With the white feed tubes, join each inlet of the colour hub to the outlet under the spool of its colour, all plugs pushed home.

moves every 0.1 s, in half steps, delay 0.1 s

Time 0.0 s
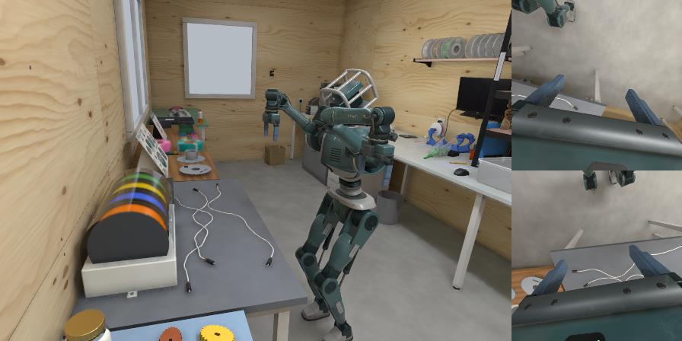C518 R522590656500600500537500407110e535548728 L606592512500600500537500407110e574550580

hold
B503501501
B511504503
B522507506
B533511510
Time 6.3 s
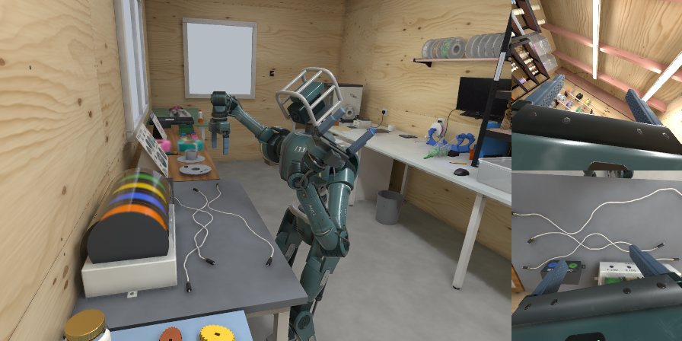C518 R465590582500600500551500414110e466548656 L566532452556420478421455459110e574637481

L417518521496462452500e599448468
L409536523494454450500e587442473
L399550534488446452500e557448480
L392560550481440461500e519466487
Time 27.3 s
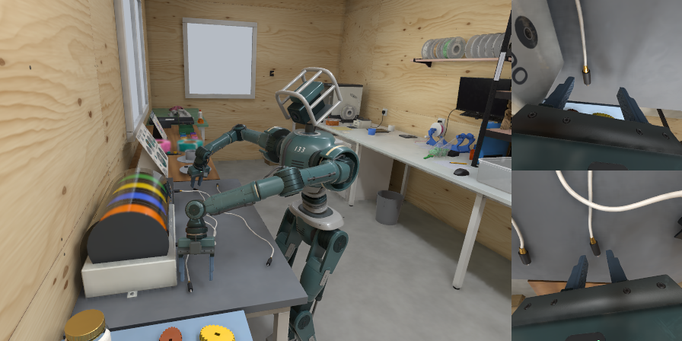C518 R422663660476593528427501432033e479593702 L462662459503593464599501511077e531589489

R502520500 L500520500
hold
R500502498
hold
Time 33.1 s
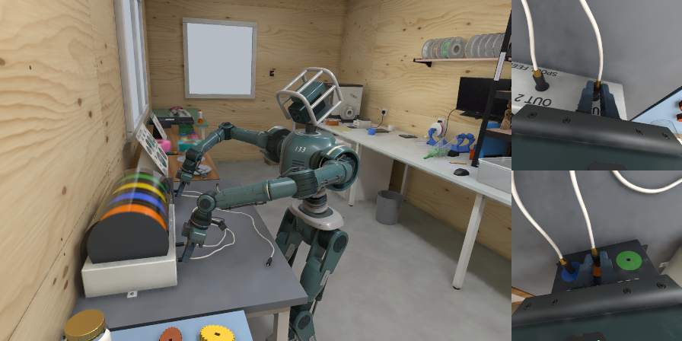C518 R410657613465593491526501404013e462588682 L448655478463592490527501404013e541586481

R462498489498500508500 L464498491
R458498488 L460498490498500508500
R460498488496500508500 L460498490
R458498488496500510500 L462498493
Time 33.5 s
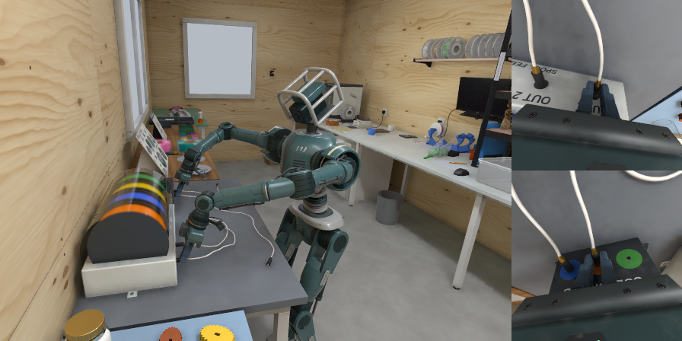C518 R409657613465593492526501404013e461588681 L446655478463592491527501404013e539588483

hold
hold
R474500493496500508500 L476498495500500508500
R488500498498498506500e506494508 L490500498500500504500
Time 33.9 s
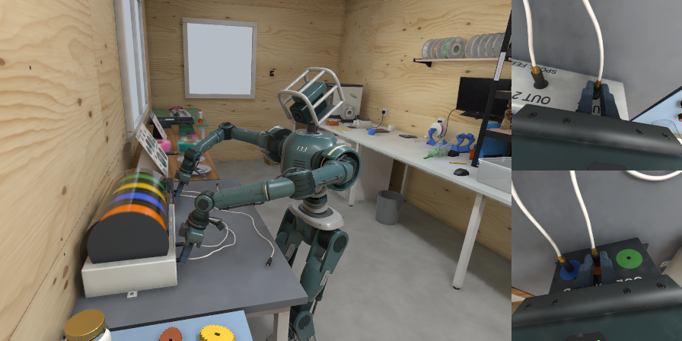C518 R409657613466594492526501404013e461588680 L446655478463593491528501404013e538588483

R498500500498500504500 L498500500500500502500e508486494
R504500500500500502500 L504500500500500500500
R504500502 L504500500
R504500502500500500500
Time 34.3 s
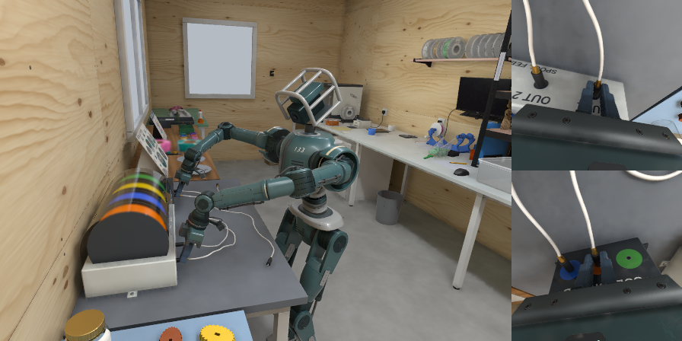C518 R409657613465593491527501404013e461587682 L446655478463592491528501404013e540586482

hold
hold
R502498500500500500500 B500500500
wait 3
R502500500500500500520 L504500500500500498520
R504500500
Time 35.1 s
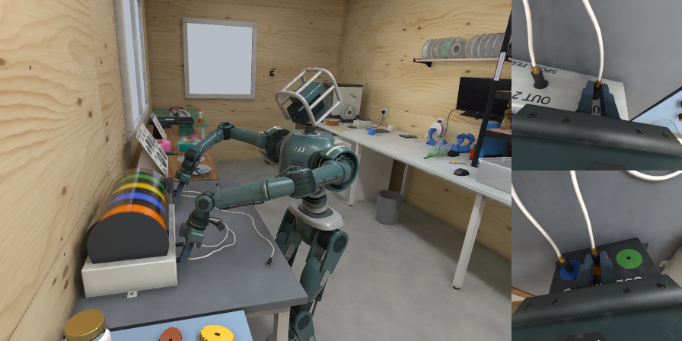C518 R409657613465593491527501404013e462587682 L446655478463592491527501404013e540586482

R504500502
hold
hold
hold
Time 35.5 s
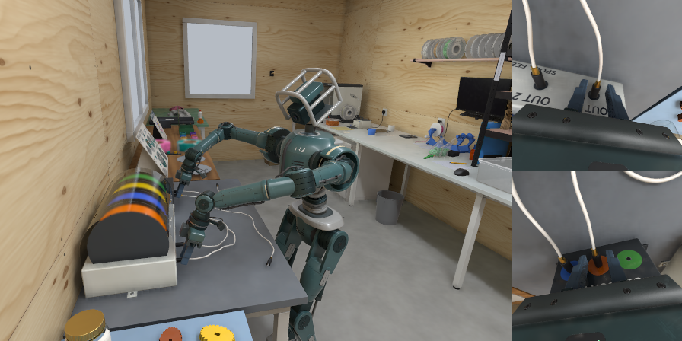C518 R409657613465593491527501404033e462587682 L447655478463593491528501404033e540586482

hold
hold
R508484502 L506490502
R518468507500502500500 L512478504
R529452521500516500500 L528462507500494500500
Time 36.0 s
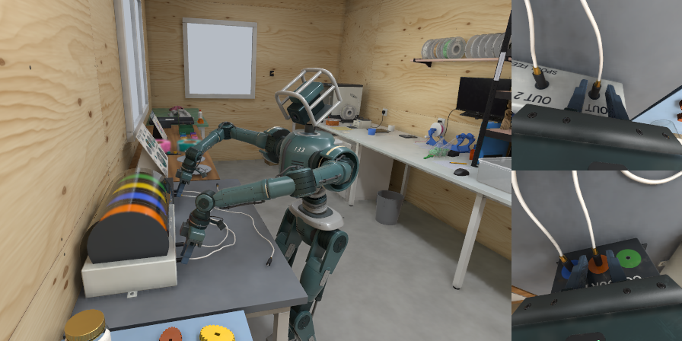C518 R410655614465593491527501404033e462587683 L448654478464593491527501404033e540585481

R539446538500532500500 L542452510500488500500
R542452554500544500500 L558454512500478500500
R544468564500550500500 L569464515500470500500
R541484570500552500500 L577478517500466500500
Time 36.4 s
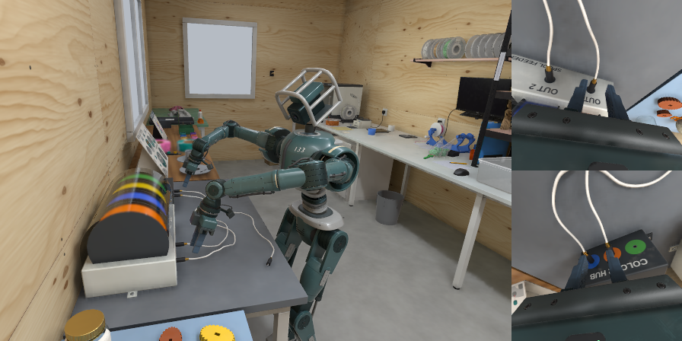C518 R418645622463593500502500400033e467586689 L458645481465593487538502408033e548578478

R539494572500552500500 L579488517500464500500
R537500573500552498500 L581498517500464498500e547472488
R537504575500552498500 L581502519500464498500
R537508575502552500500 L581506519500466500500
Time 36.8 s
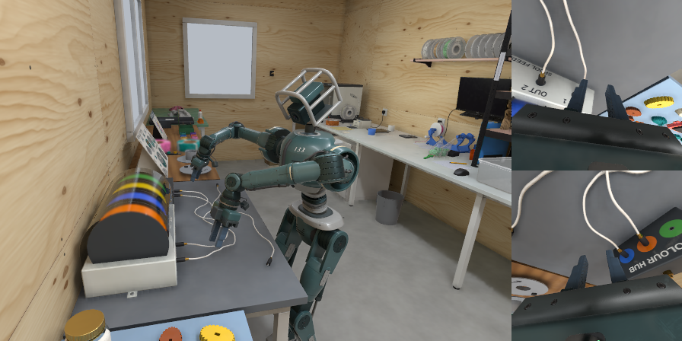C518 R427643638466593513465500406033e474589698 L475643485469593478561501420033e559571474

R537508575502552500500 L583506519500466500500
R539508574500552500500 L583508517500464498500
R539508574500552500500 L581508519500464498500
R537510573502552500500 L581512519500464500500
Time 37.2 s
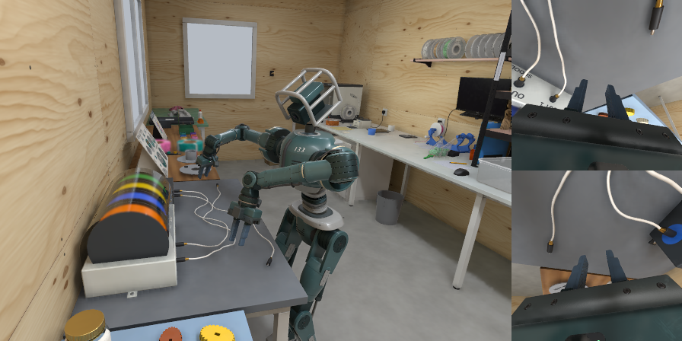C518 R435645654473593525432500427033e483593705 L492644489476593471579501438033e567569472

R537512571502552500500 L581516519500464500500e535520485
R539516570500552500500e549528524 L577518519502466500500e531522487
R539518570500550500500 L573520517502468500500
R536520561500546500500 L563520516500472500500
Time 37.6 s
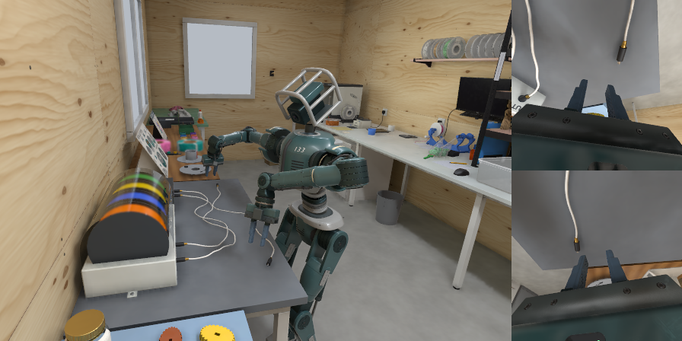C518 R443648669484593533409500457033e493598711 L509648493484593467592502460033e575572470

R532522553500540498500 L552520512500478498500
R523518537500526498500 L534516507500486498500
R517514525502516500500 L520512505
R510508512 L510506502500498500500
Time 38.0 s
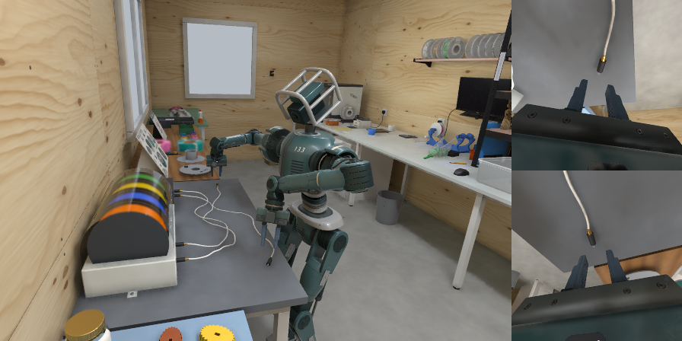C518 R449652679494593536402501481033e502602714 L519651495489593465596502473033e578574469

hold
L500500500
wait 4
L498500500
hold
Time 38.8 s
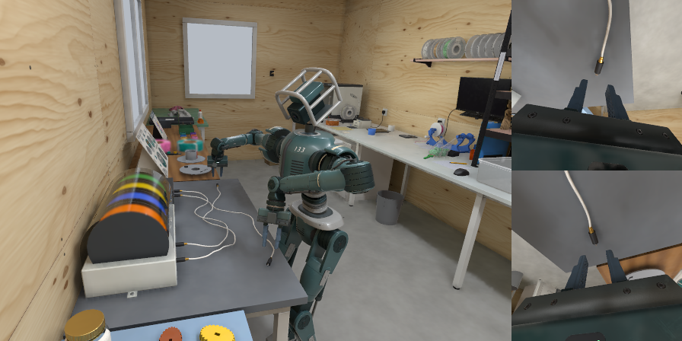C518 R450653680494593537401501483033e503602715 L519652496489593465596502474033e578575468

hold
hold
R500510502 L500510500
R500520502 L500522500e494518498
R502538500 L500538500e490532496
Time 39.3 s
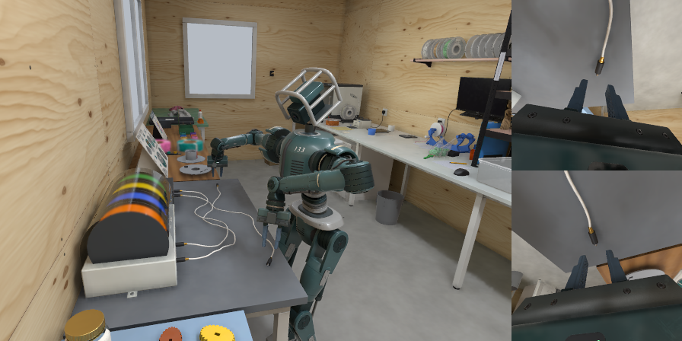C518 R450653680494593537402500483033e503602715 L519653496489593465596502474033e578575468

R502550500 L500550500e486536495
R502550500 L500550500
R500544500 L500544500
R500532498 L500532500
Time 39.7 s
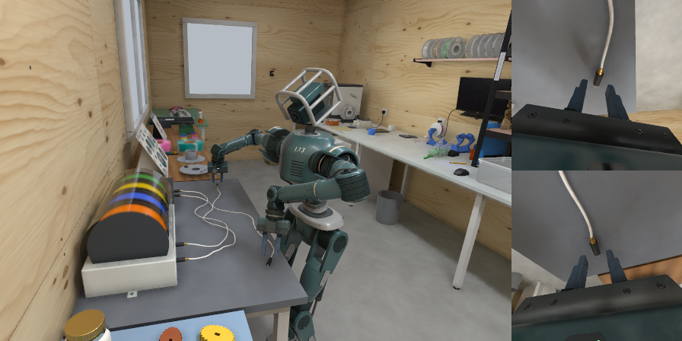C518 R450663680494593537401501483033e503602715 L519662496489593465597501474033e575582467

R500520500 L500520500e498518498
R500508500 L500508500e502516498
Le500504500
hold
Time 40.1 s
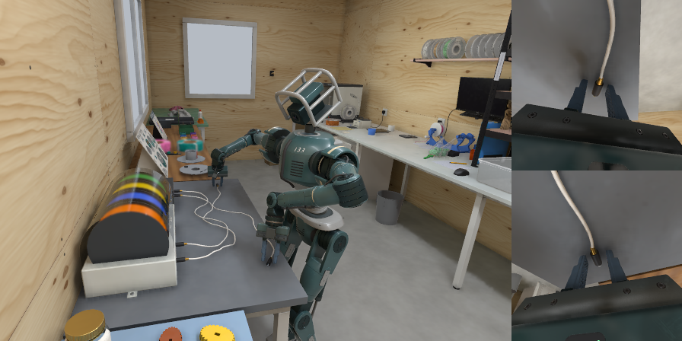C518 R450667680494593537401501483033e502601715 L519667496489593465597501474033e574585467

hold
R500500500498498500467 L500500500500500500467
hold
R500500500500500500500
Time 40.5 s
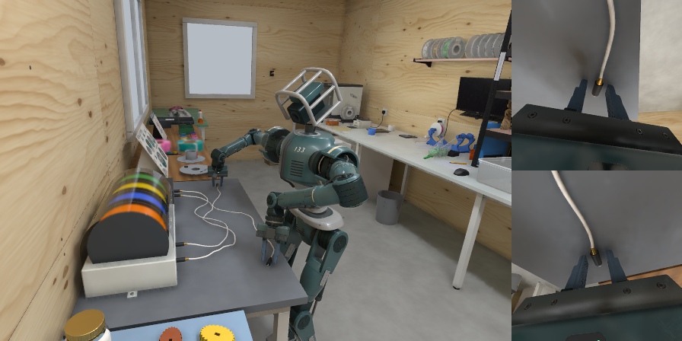C518 R450667680494593537402500482030e502601715 L519667496489593465597501474031e574585467

hold
hold
hold
hold
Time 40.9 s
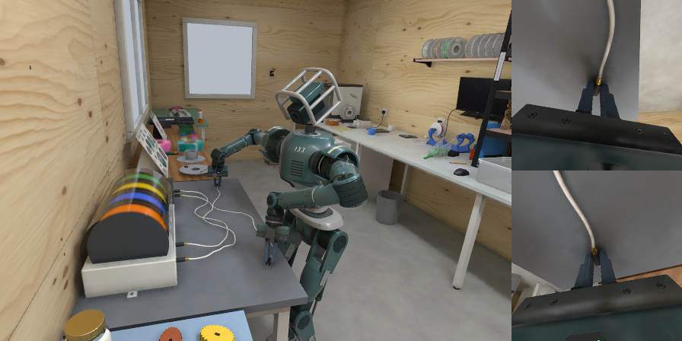C518 R450667680494593537402500482013e502601715 L519667496489593465597502474013e574585467

hold
R498482494500498500500 L494482504
R493462486500492500500 L484462509500504500500
R485442473500476500500 L465440519500514500500
R477434461500458500500 L449428528500526498500
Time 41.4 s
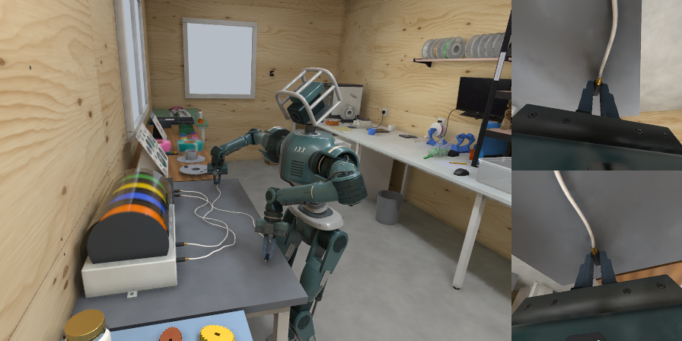C518 R449662678492593536402500478013e502601714 L517662497488593465596502472013e574583467

R472440447500448500500 L431432537500532498500
R466454437502444500500 L418448547500534500500
R463468427500444498500 L408470553500534502500
R463480423500444498500 L406486554500536500500
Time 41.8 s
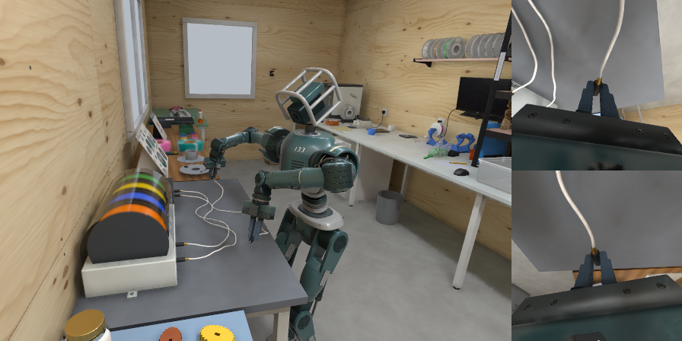C518 R443650666479593531418501443013e496599712 L501648505481593469587501450013e564576471

R463492421500444500500 L404496554500536500500e422492539
R463500419500446500500 L404500554500536502500e426496541
R463502419498446500500 L404504556500534502500e430504541
R465502417498444500500 L404504556502534502500e432510545
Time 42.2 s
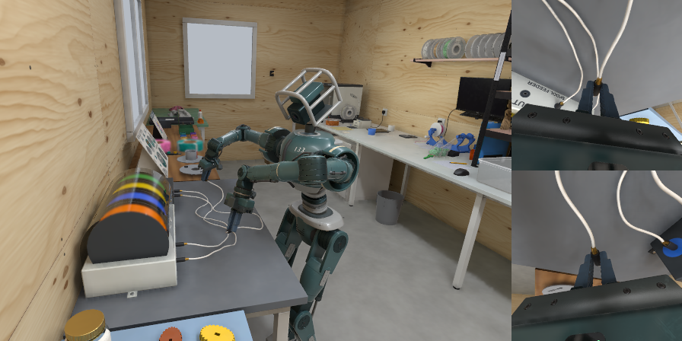C518 R435649649470593521447502415013e484594706 L481648517473593474571501429013e548574479

R465502417498444500500 L404504556502536500500
R465502417500444500500 L404504556500536500500
R465504419500446500500e459476460 L404504556500536502500
R467504419498446500500e462476459 L406504556500534502500
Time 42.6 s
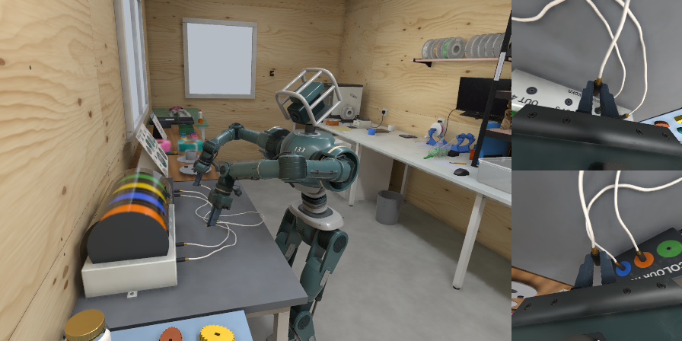C518 R429649634465593508481501402013e475591698 L463648528469593481553501415013e533577489

R469500425498450502500e467484463 L414504551500532502500
R474502435500456500500 L424504543500528502500
R482502449500466500500 L445502532502520500500
R487500465500478500500 L463500521500512500500
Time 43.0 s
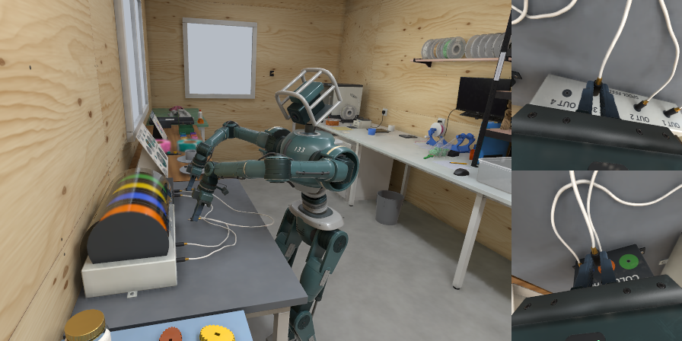C518 R421650616464593494520501402013e467587690 L443649539464593490530501405013e523581501

R495500484 L482500509
hold
R500500500 L500500498
hold
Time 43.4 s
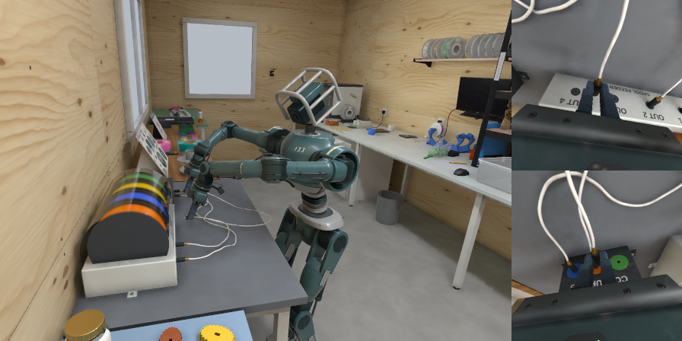C518 R420650613465593491527501404013e465586687 L439649541464593491527501404013e520583505

hold
hold
R501508486 L494508512
R499518468 L485518525
R496526454 L474526539
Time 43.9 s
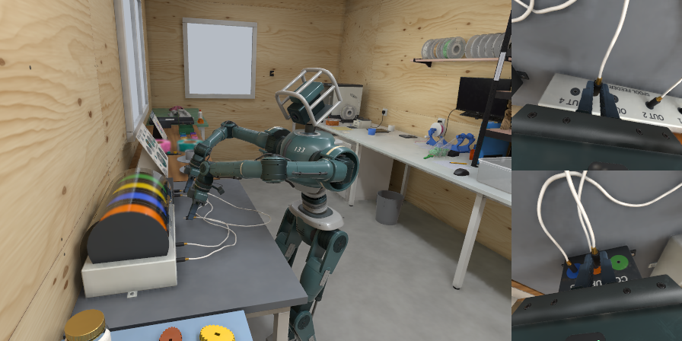C518 R420651612465593491526501404013e464586686 L439649542464593491527501404013e520584505

R494528450498500500500 L468528543
R488520459 L469522531
R483510475 L474510511502500502500
R484502487 L480502499
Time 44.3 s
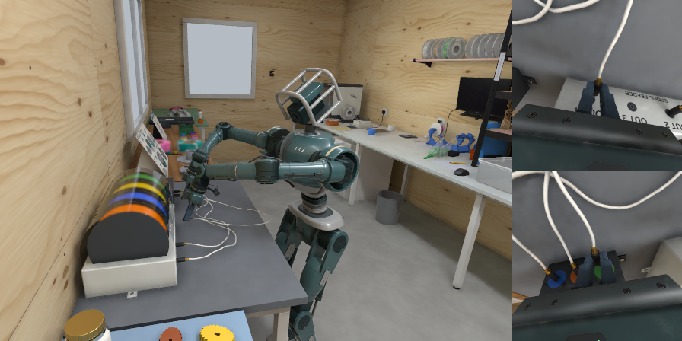C518 R419656603465593491526501404013e459586677 L433655549464593491527501404013e514588514

R488500494 L486500497
R488500498 L488500498
R490500498 L490500498
R490500498 L490500498
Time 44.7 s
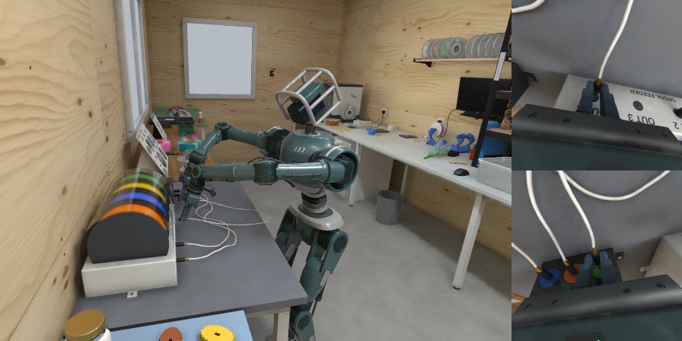C518 R416656601465593491527501404013e458587674 L429655549463593492527502404013e513590517

R490500498 L492500498
R490500498500500502500 L490500498
R488498498 L486500495498500502500
R482498495498500504500 L482500491498500504500
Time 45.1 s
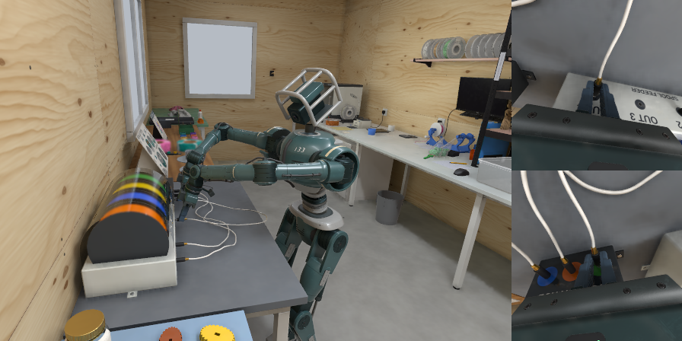C518 R414656600465593491526501404013e457587673 L428655549464593492527502404013e513591518

R476500495498500506500 L476500489500500506500
R468500493 L470500489500498506500
R462498493498500508500 L463500485498498508500
R458498490 L459500484
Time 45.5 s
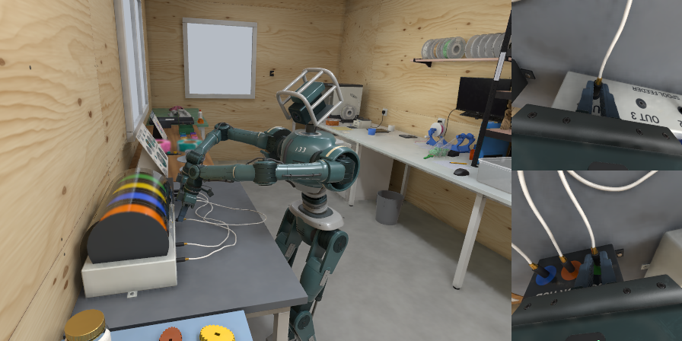C518 R413656600464593491527501404013e457587672 L427655548464593491528502404013e512592520

R454498490 L459500482498500510500
R456498490496502510500
hold
hold
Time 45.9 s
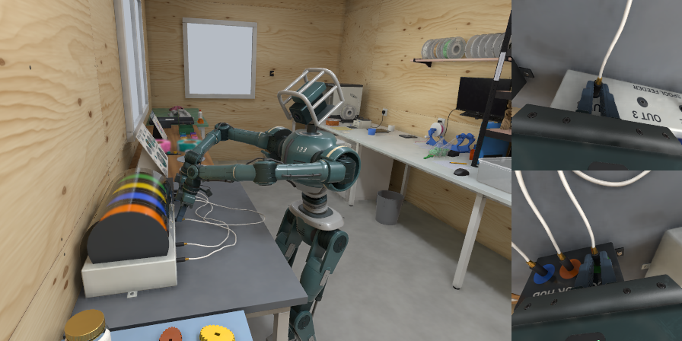C518 R412656600465593491527501404013e456587671 L426655548464593491528501404013e512593522

R476500495498500508500 L476500489500500508500
R488500498498500504500e502492502 L488502494500500506500
R498500500500500502500 L498500498500500502500
R504500500500500500500 L504500500
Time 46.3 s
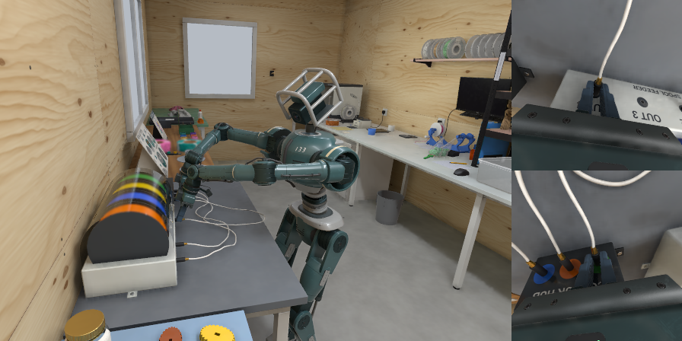C518 R412656600465593491527501404013e456586672 L426655548464593491528502404013e512592521

R504500500 L504500502500502500500
hold
hold
R504500500500500500520 L504500502500500498520
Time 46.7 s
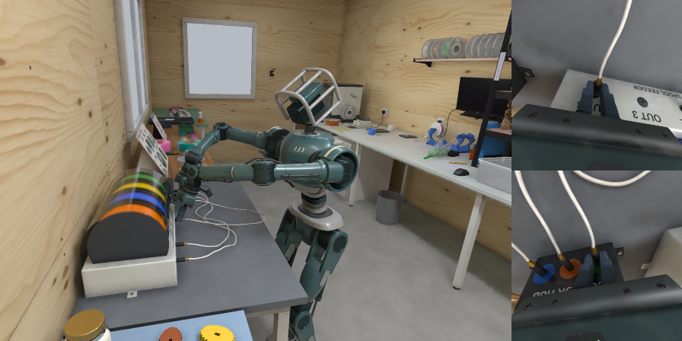C518 R412656600465593491527501404013e457586672 L426655548463593491527502404013e512591519

hold
hold
hold
hold
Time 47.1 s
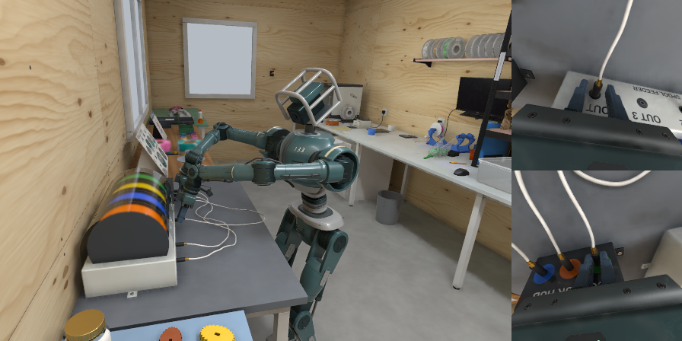C518 R412656600465593491527501404018e457586672 L427656548464593491527501404033e512591520

hold
hold
hold
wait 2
R502486502 L504486500
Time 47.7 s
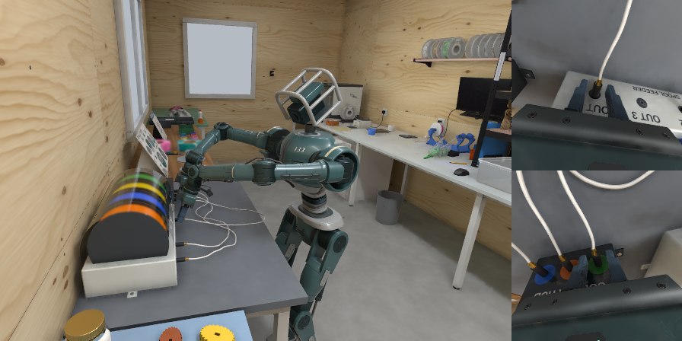C518 R413656600465593491527501404033e457586672 L427655548464593491527501404033e512591520

R510470502 L510470502
R522446505 L522446507
R534430509 L534430511
R550426514 L548424512
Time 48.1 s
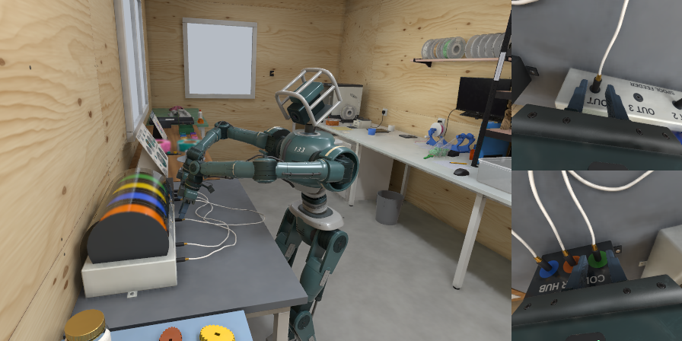C518 R415650600465593491527501404033e458584675 L429649549464593491527502404033e513587517

R559432516 L559432516
R557444516 L559446516
R552458514 L552458514
R538472509 L538472509
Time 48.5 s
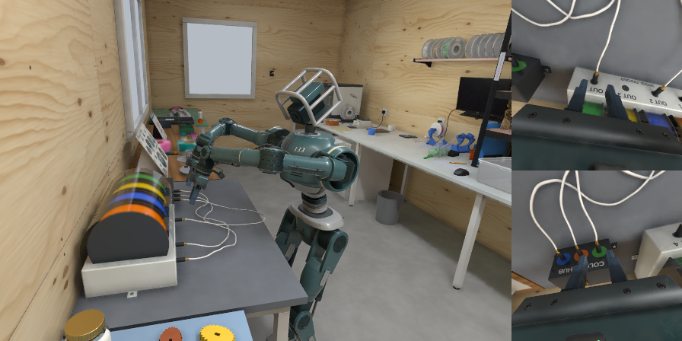C518 R426636604464593490527501404033e462581681 L440635552464593491527502404033e518576510

R522482507 L524482505
R510492504 L510492502
hold
L500500502
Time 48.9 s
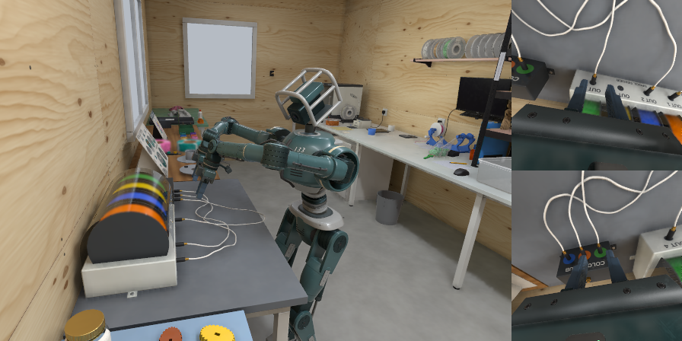C518 R432631605464593491527501404033e464580684 L446630554464593491527502404033e521573508

hold
hold
hold
hold
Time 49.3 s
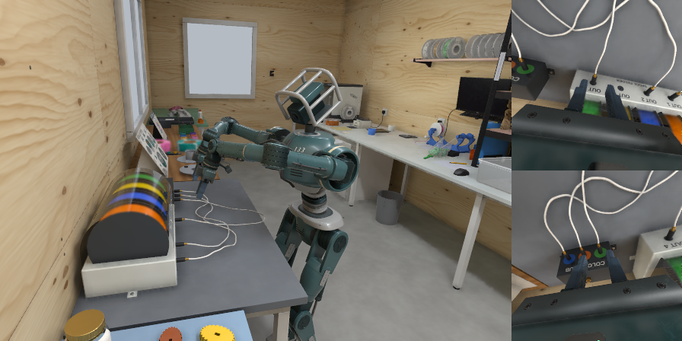C518 R432631605465593491527501404033e464580684 L446630554464593491527502404033e521573508

hold
hold
hold
hold
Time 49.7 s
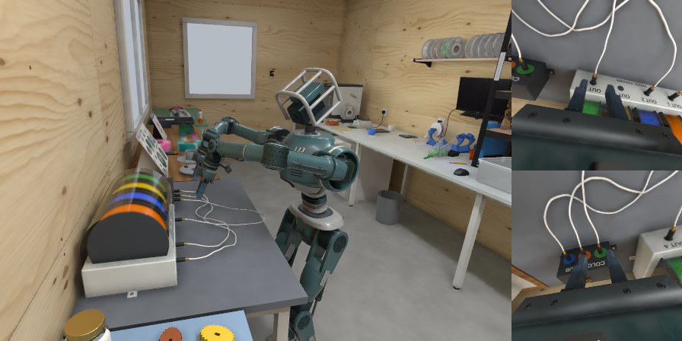C518 R432631605465593491527501404033e464580684 L446630554464593491527502404033e521573508

done
